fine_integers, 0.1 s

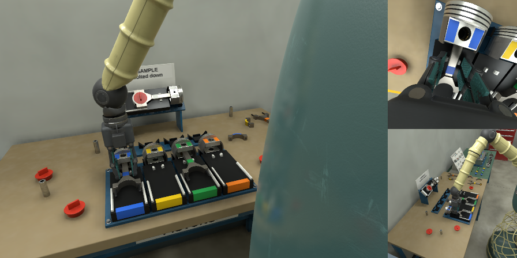R 707 63 67, -1 -1 -100, -27 -96 2, 36. Base. Camera 61 226 473, 77 -49 -41, -55 -83 -4
70656,6272,6719,30965,-4332,-173,3595,0,0,0

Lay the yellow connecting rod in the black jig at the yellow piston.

70595,6232,7197,30957,-4330,-183,3592,11,1,2
